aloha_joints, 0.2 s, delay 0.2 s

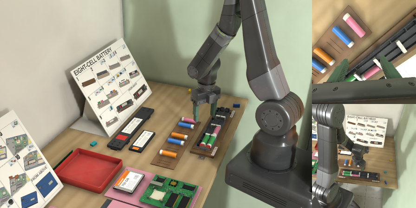R joints 1 31 118 0 31 20, 380 -70 72, 0 0 -100, -35 -94 0, 72. Torso joints 456. Base. Camera -291 1043 842, 56 -67 -49, -77 -64 -1
[0.015, 0.539, 2.063, 0.001, 0.538, 0.344, 0.66, 0.456, 0.000, 0.000, 0.000]

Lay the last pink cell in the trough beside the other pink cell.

[0.035, 0.615, 1.898, 0.004, 0.631, 1.005, 0.73, 0.456, 0.000, 0.000, 0.000]
